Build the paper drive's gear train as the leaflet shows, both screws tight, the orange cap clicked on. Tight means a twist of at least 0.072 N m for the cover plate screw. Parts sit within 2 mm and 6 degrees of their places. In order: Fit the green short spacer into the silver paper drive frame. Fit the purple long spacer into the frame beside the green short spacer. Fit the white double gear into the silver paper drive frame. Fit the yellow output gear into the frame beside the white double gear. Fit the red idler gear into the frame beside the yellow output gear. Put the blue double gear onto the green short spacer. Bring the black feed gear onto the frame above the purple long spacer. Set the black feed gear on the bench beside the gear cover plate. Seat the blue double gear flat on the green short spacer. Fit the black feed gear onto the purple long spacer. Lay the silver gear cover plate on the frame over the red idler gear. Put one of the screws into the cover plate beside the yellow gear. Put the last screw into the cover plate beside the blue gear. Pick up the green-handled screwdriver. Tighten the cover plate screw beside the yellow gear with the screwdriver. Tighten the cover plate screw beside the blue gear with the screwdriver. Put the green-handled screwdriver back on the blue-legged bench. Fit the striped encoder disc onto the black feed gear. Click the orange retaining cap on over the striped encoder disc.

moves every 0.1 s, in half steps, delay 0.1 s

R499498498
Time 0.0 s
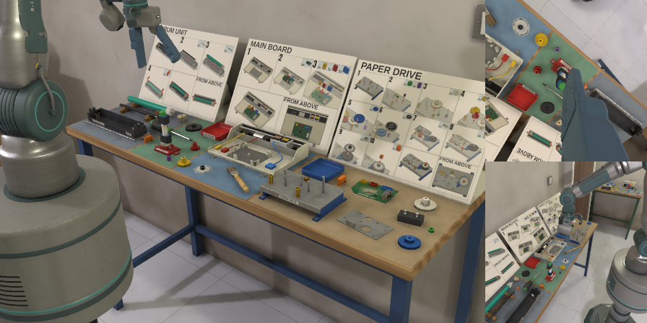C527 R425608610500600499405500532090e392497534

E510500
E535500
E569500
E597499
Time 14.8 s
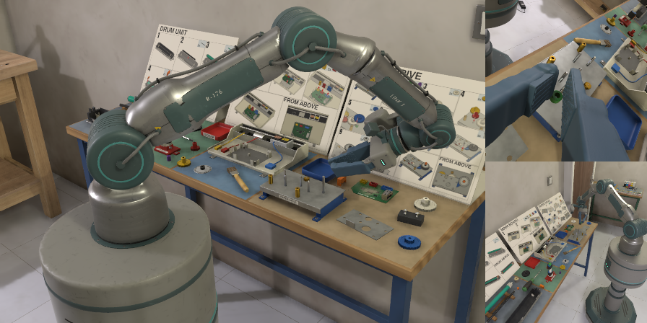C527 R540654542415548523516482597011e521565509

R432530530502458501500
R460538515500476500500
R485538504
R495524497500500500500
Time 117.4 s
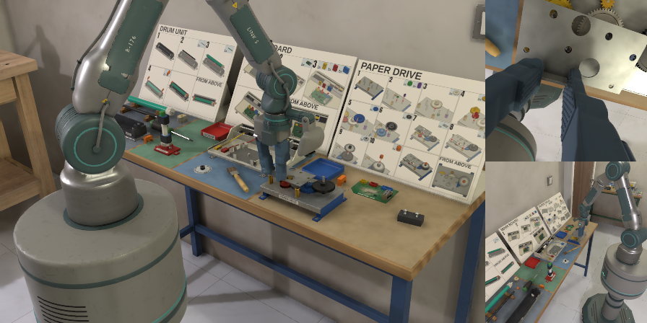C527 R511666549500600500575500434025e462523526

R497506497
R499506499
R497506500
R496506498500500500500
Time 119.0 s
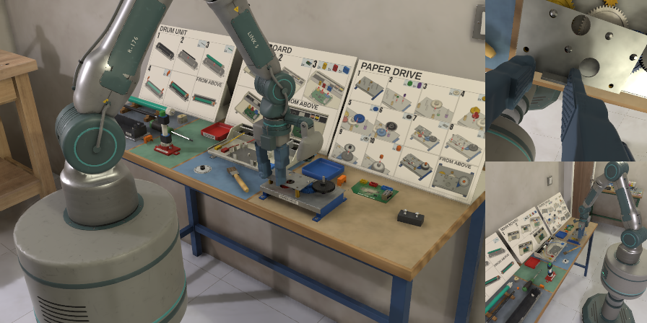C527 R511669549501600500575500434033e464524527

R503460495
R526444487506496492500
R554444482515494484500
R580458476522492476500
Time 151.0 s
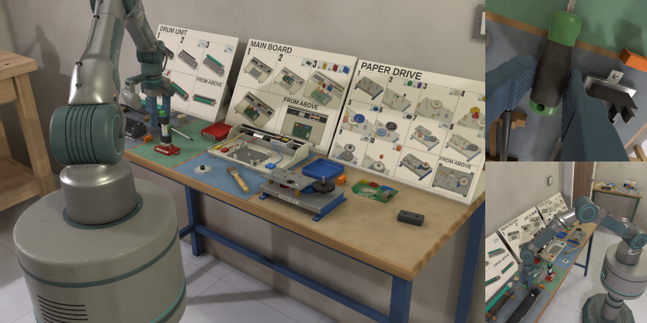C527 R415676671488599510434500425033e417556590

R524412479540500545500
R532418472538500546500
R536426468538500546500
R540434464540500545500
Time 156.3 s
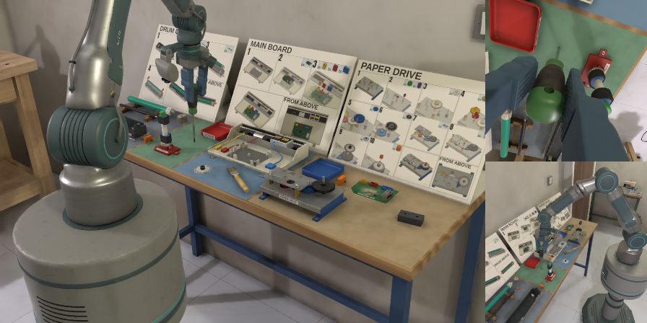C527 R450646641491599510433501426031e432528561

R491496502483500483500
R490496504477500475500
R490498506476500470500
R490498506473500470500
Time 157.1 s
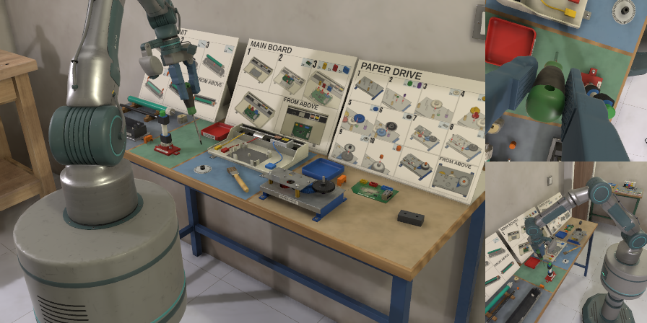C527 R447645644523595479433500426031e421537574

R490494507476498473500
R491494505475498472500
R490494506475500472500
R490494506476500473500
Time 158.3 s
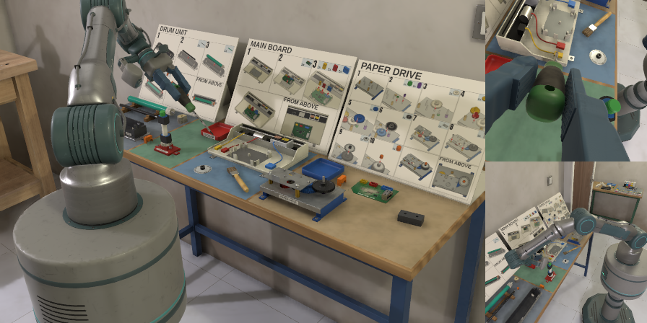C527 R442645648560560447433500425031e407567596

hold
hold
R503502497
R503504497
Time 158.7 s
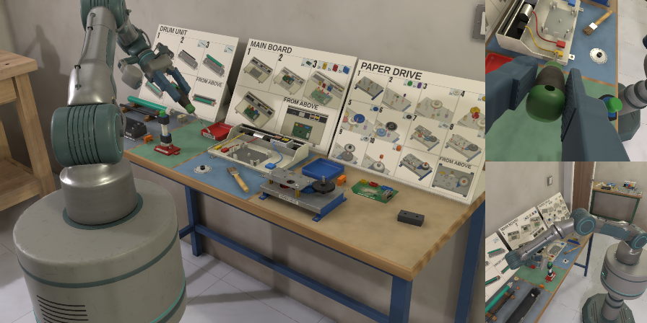C527 R441646648560560447433500425031e407567596

R502502496
hold
R502498496
hold
hold
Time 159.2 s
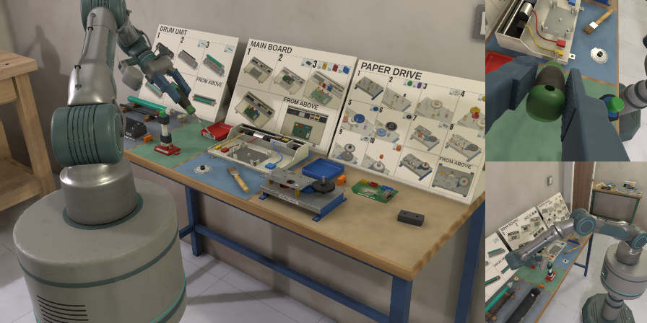C527 R442647648560560447433500425031e407568596

hold
R500500497
R502504496
R503504497
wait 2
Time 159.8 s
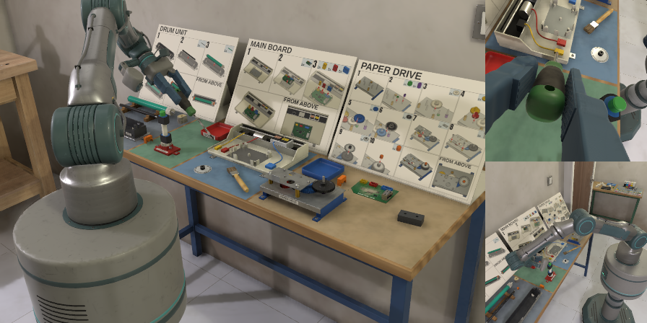C527 R442648648560560447433500425031e407568596

hold
R502500496
R502504496
R502504496
hold
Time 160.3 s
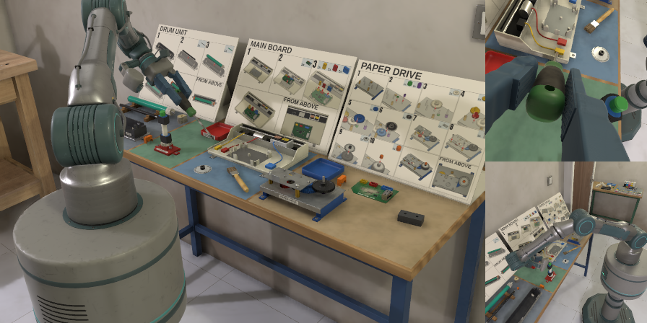C527 R442649648560560447433500425031e407568596

hold
hold
R502500496
R502504496
R502504496
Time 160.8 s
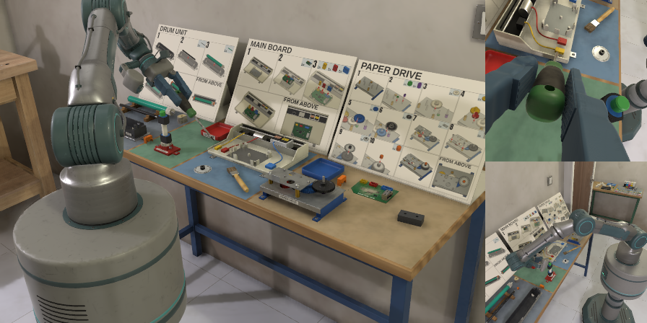C527 R442649648560560447433500425031e407569596

hold
hold
hold
R503500497501500501500
R503504497504500504500
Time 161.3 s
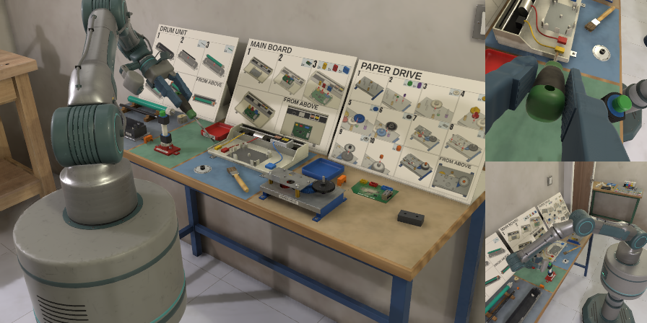C527 R442650648560560447433500425031e407569596

R502504496512500513500
R500502497519500521500
R500498497524500527500
R499500499525500528500
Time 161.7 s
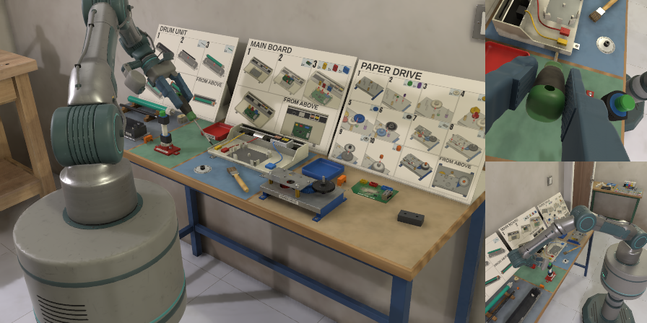C527 R442652648554569452433500425031e410563594

R500498500525500528500
R499502501525500531500
R500500500527500533500
R501500499528500531500
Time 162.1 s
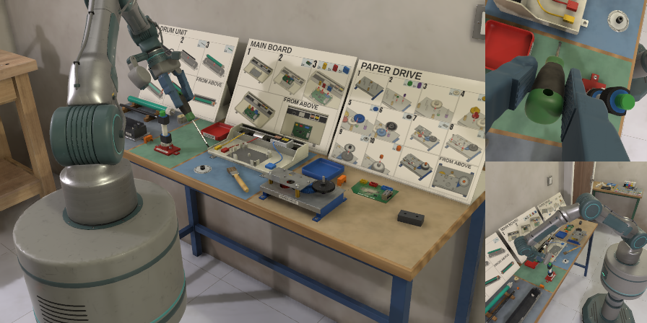C527 R442652648538586467434500425032e415550586

R501500499527500530500
R500502500525500528500
R500502500523500525500
R500500497517500519500
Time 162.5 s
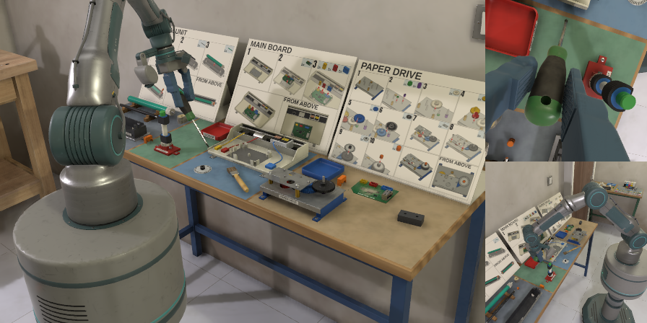C527 R442653648520596482434500425032e421540577

R500500497509500510500
hold
hold
R502492496502500506500
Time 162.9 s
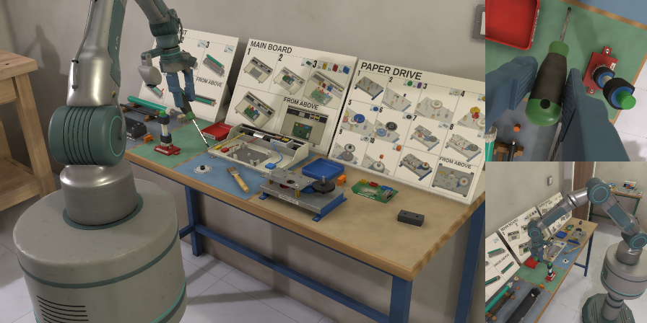C527 R442653648509599492433501425031e423537574

R503484495506500510500
R508484491515500516500
R511492488520500522500
R512496487523500525500
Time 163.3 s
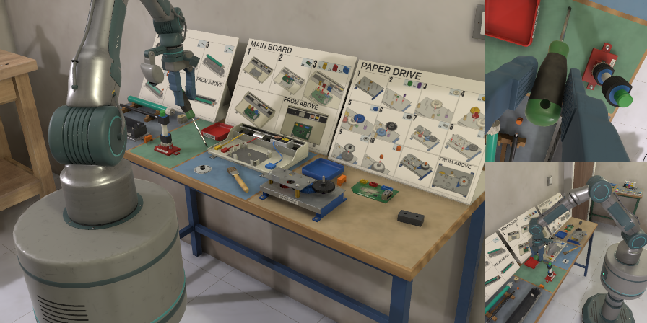C527 R442651648502600498433500425031e426534570

R513500488524500527500
R515504487522500528500
R516506485522500528500
R515508484521500527500
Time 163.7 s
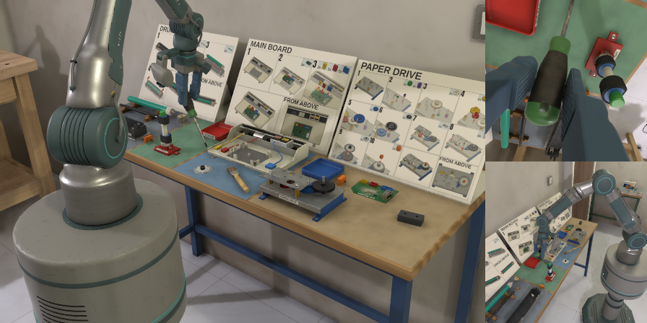C527 R444650646485598514433500425032e432529563

R515512484520500525500
R514514485520500525500
R514516485518500524500
R511522488510500515500
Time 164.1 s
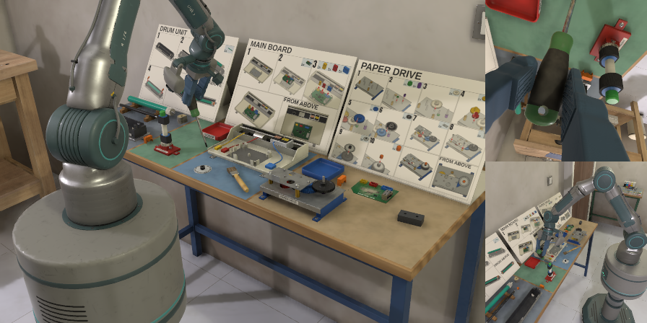C527 R447648643463587534433501425032e440528558

R505530490502500506500
R499538493
R499542493
R501538492
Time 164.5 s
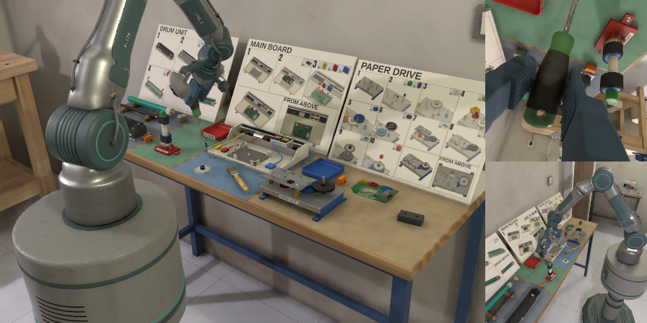C527 R448648643457581541433502426032e444530558

R499532490493498501500
hold
R498526488
R498524488
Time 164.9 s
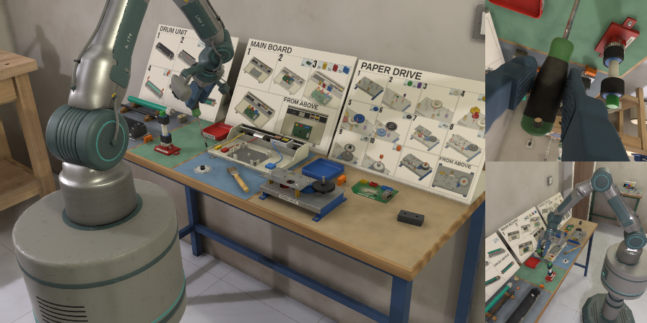C527 R449650643457581541434503425032e444530559

R499518490
R501512489
R501508489490502498500
R499506490489502493500
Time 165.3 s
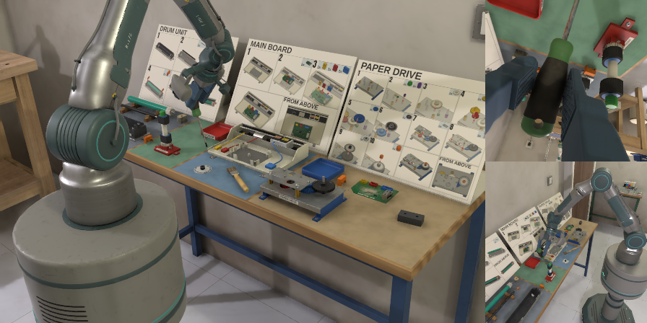C527 R449650643457581540434502425031e444530559

R496508493484500487500
R496510493479500482500
R496512493475500477500
R498512491475500474500
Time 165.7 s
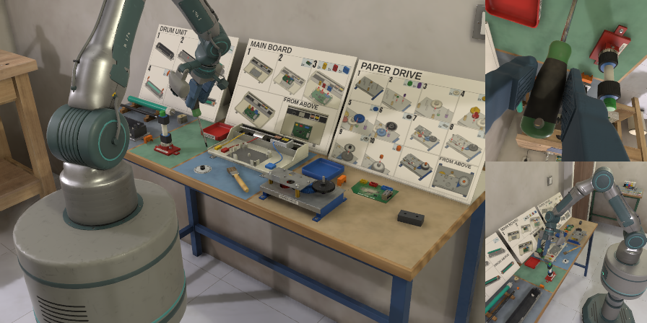C527 R449650642465588533433501425031e441529559

R499512493473500473500
R499514493475500474500
R500514494479500479500
R501512492483500483500
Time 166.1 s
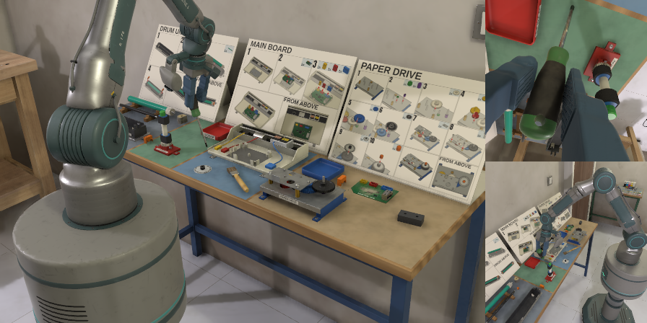C527 R449650642483597517433501425031e434529561

R502512490488500489500
hold
hold
hold
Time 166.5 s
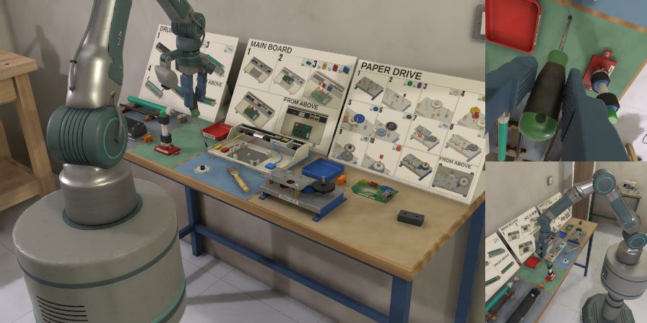C527 R449651642491599511434502425031e432529563

R501496492
R501478492
R502466496500500503500
R500466494505500509500
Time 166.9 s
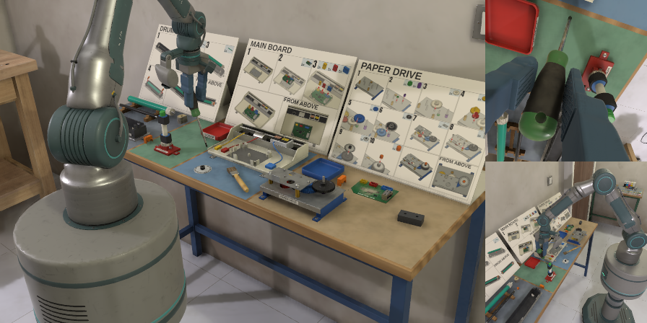C527 R450649641491599509434500425031e432529562

R505480493515500516500
R509494492521500524500
R510500491524500527500
R510498491524500527500
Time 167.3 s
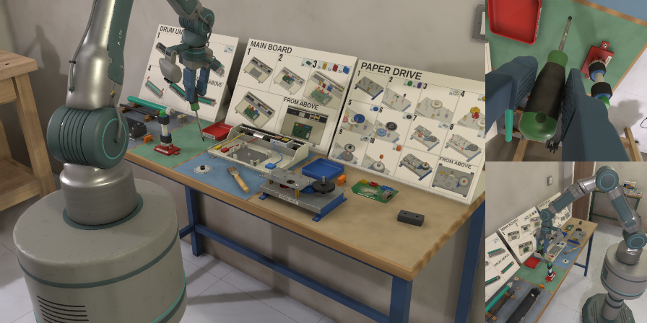C527 R450645640479596518434500425031e435526557

R508498491524500527500
R508498491523500525500
R508498491521500524500
R506500492519500521500
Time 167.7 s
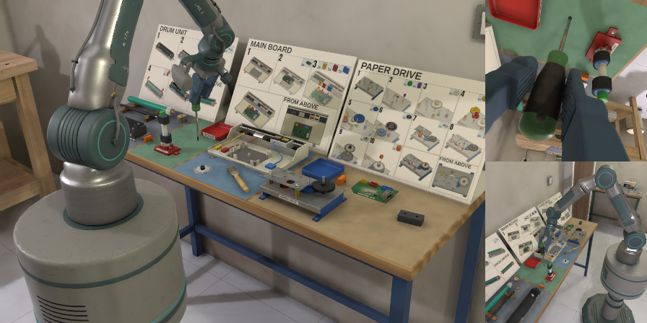C527 R452645639461585534434500425031e442527555

R503508495511500512500
R500516497
R496518498
R496518498
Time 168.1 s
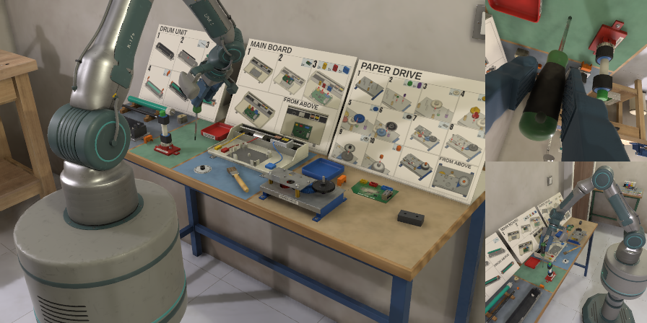C527 R454647638453578542433500425031e447529555

R499510499501500499500
hold
hold
hold
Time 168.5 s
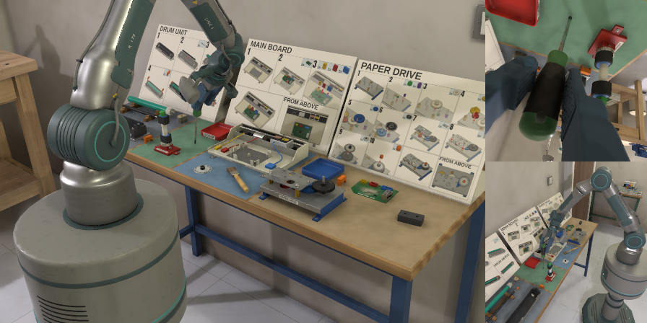C527 R453649638453577542434500425031e448530556

R499502498492500491500
R499504499485500484500
R497506497482500476500
R497506497479500473500
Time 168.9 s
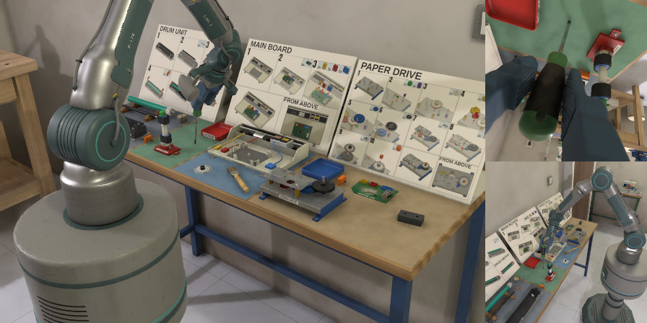C527 R454650638455580539434499425031e446529557

R497506497476500473500
R497506497475500474500
R499506496475500474500
R498506494476500473500
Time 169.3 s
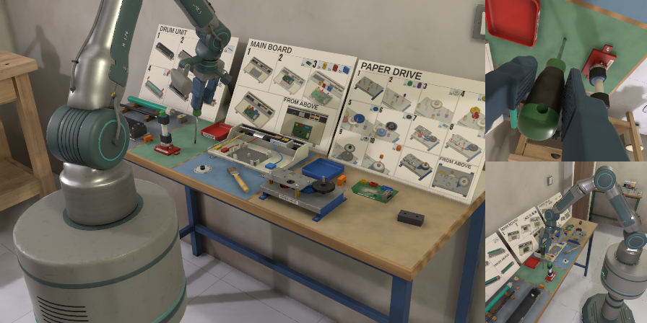C527 R454650638471592526434500425032e439528557

R498506494480500477500
R497506497485500483500
R499508496489500491500
R499508496492500494500
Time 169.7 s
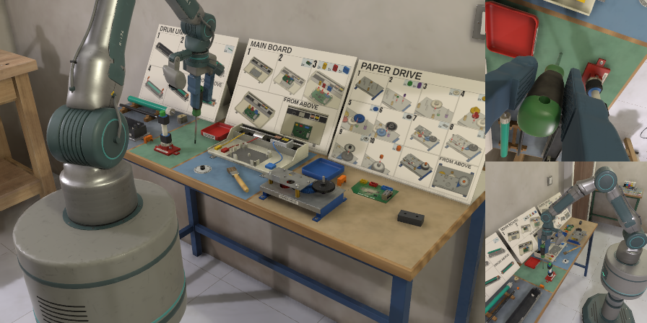C527 R454649637488599512434501425031e435528560

hold
hold
hold
R499488496
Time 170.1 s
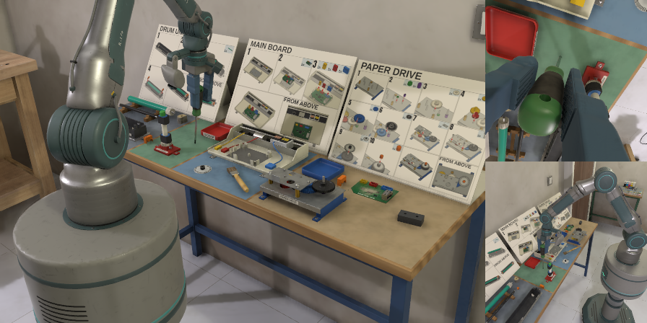C527 R454649637491599510434501425031e434528560

R499464496
R500442494
R505434485499498498500
R519442467500492497500
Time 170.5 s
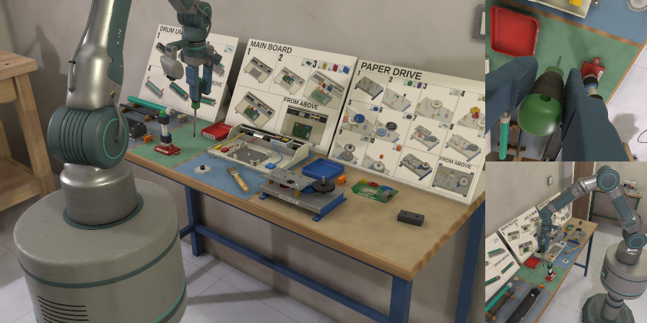C527 R455641637491599508434500425031e433526557

R535456449500486497500
R548476429499480496500
R559490419499476496500
R560498415499476496500
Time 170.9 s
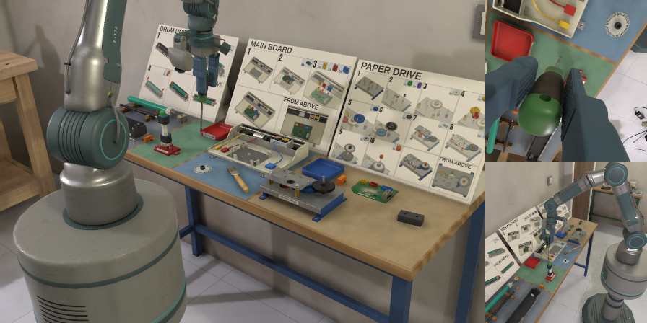C527 R461634627492599507442501419031e433520548

R558498413497476495500
R558498413496476493500
R559496413499476494500
R559496413499476494500
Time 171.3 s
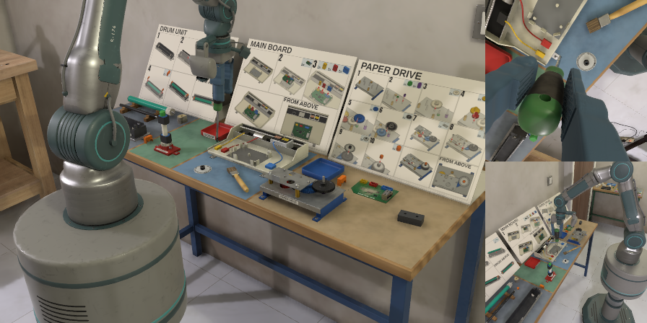C527 R476634606494600505460502408031e435517538

R558492414500476494500
R557488414498476494500
R558484414498476494500
R557482416499476494500
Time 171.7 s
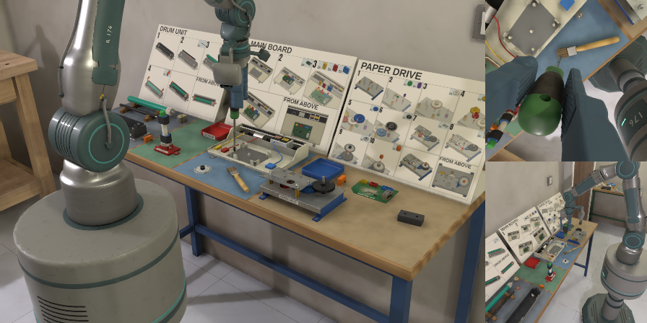C527 R489632587496600505478504403031e437514529

R558482415501476494500
R558482416501476494500
R556482418499476494500
R551484423498476494500
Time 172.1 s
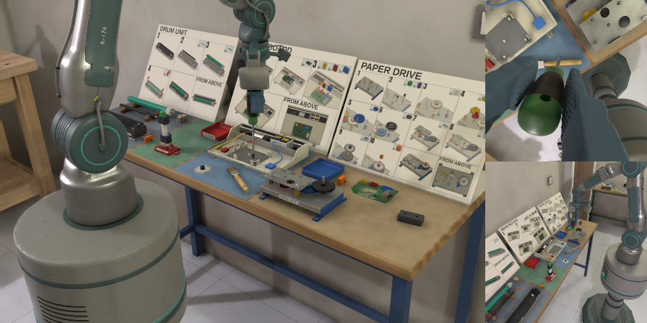C527 R500629571498600506494506400031e437512521

R545490433500480494500
R529502457500488496500
R511512481
R502512494
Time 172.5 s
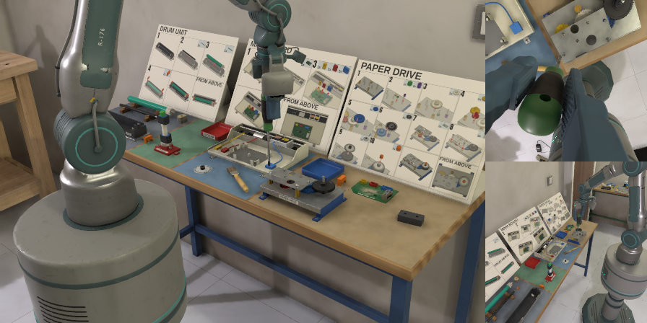C527 R509628558500600506508506401031e438512517

R498504498
R498500498
hold
hold
hold
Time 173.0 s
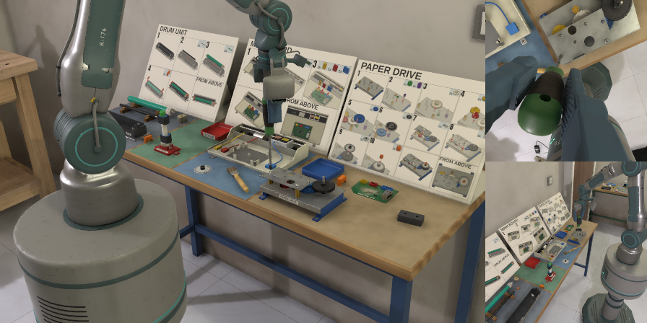C527 R510630557501600506508506401031e440512517

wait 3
R494498499
hold
R494498499
R496496500
hold
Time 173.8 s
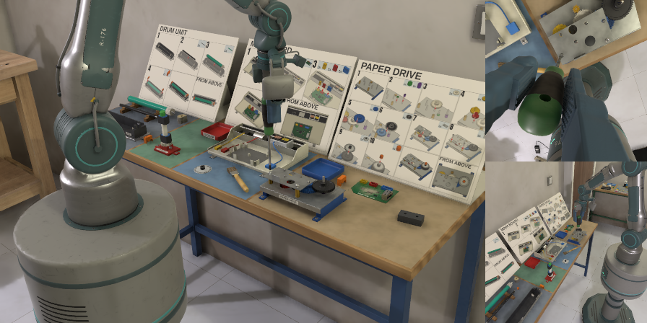C527 R509631557501600506508506401031e439512517

hold
R496502498
R496506496
R496506496
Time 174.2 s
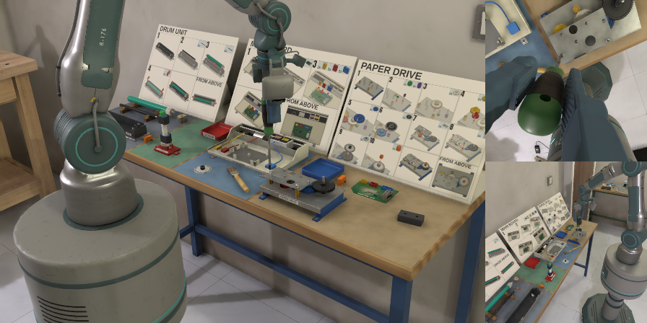C527 R509631557501600506508506401031e440512517

R498504496
R496504498500498500500
R496506498500500500500
R494508497500518500500
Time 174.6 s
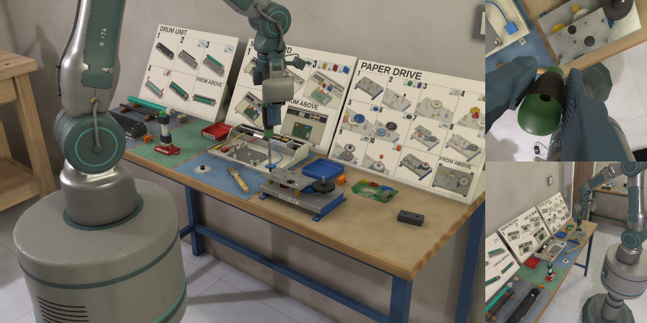C527 R509632557501600506509506401031e440513517

R490508495500540500500
R486508494500568500500
R482508493502592500500
R479508496502604502500
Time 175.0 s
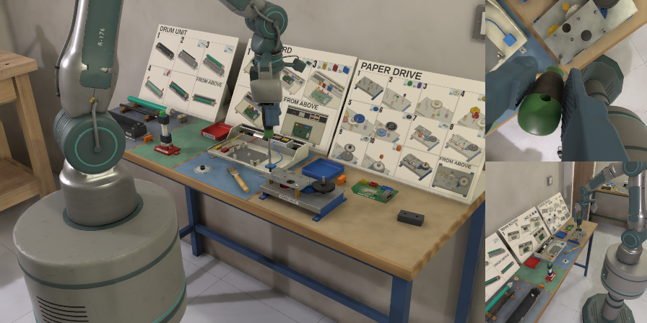C527 R508632556503600505480506402031e438512517

R478508498503606501500
R479506502501606502500
R480506506501606501500
R483506508501606503500
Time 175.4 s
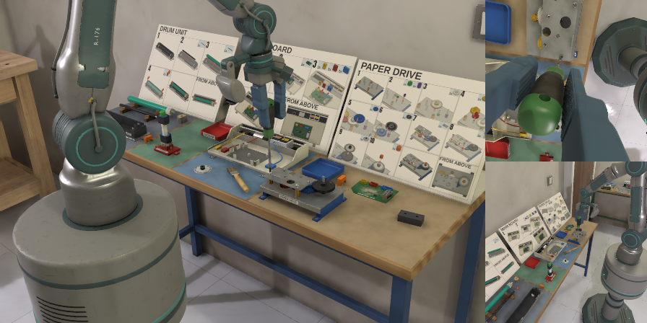C527 R504632555507600502417507445031e435511516

R485506511503606503500
R487506514504606503500
R490506514502606502500
R493506516500606502500
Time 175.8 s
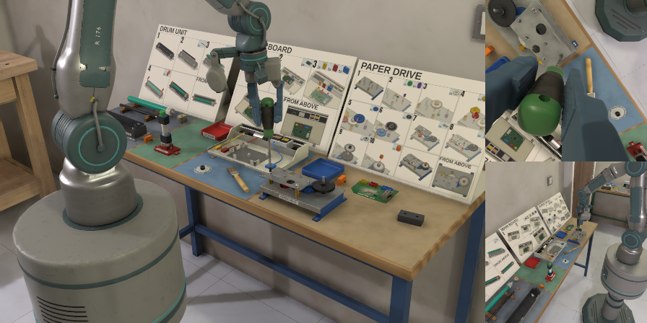C527 R502632558506600497403506522031e434511518

R496506517501606502500
R499506516503606500500
R503506514504606501500
R507506511503606502500
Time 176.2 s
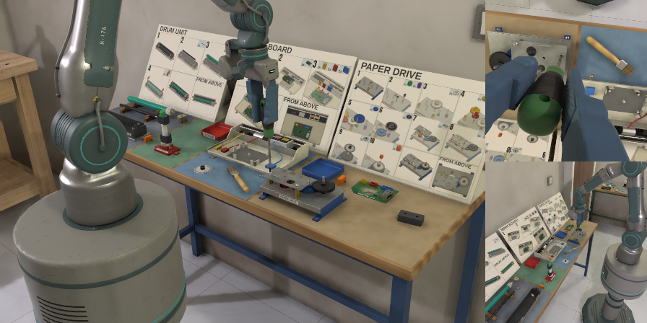C527 R501632562503600493447507585031e437512521

R509506510504606501500
R511508508504606501500
R512508506504606500500
R515508503502608500500
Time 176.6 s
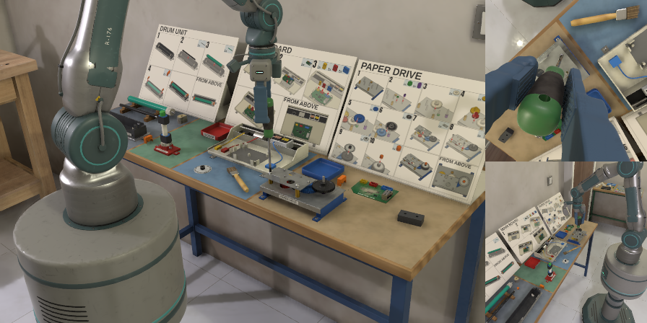C527 R504632564497600494523507597031e442514523

R515508500502608499500
R515508494502606499500
R514508491501606499500
R513508487501606498500
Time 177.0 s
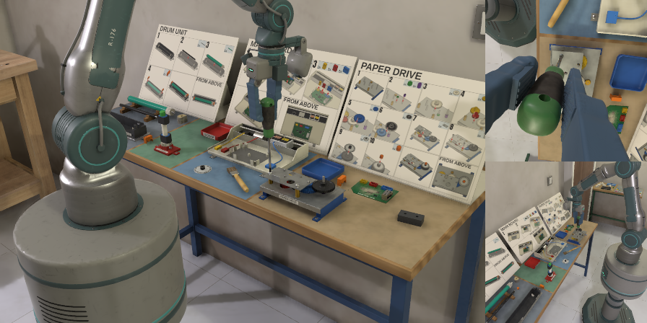C527 R508632565494600498586507551031e445515524

R510508484501606498500
R506508483500606498500
R503508482500606498500
R502508483500588500500
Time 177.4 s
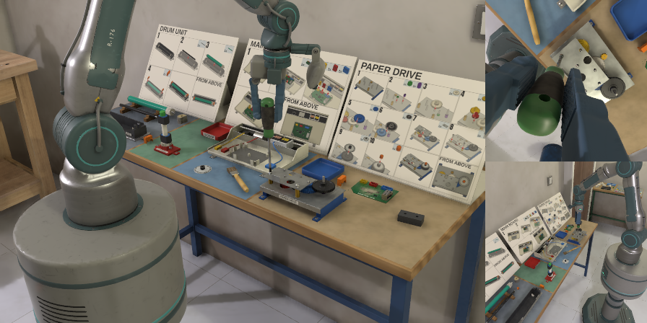C527 R510632562494600503596507474031e445515522

R497508486500566500500
R497508492497538499500
R496508495499514498500
R497508497499504499500
